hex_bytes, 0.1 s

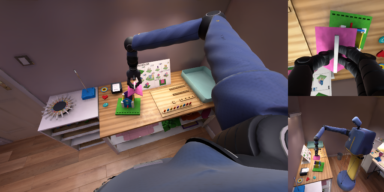R -85 655 662, -2 100 0, -100 -2 -6, 4, tips 0 -14 177, 15 12 178, -15 13 178. Base. Head -22 50. Camera 916, 0 77 64, 100 0 0

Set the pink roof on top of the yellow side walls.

8339008577FD7FD82EFFF800800800800800800800800800800800800800800
